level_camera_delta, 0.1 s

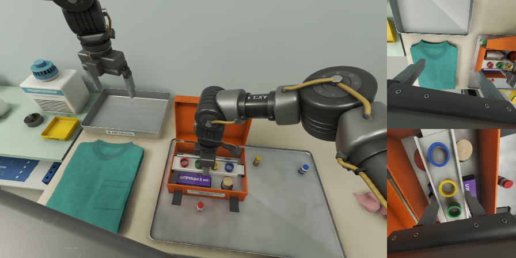R 47 603 338, 0 100 1, -11 1 -99, 56. L -242 368 466, 0 100 0, 95 0 -30, 110. Base. Camera 690, 0 77 64, 100 0 0

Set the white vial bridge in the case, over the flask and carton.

R501507500500500500495 L500500500 B500500500
